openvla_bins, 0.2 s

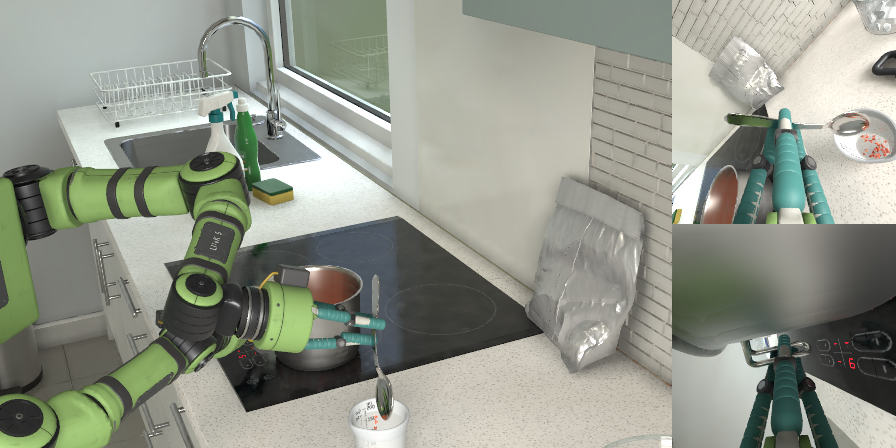R -141 140 1422, 27 -10 96, 47 88 -4, 12. L 43 131 1125, 92 15 36, 21 59 -78, 17. Camera 710, -6 -93 -37

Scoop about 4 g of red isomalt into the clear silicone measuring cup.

128 128 128 128 128 128 0 122 127 123 139 132 113 0
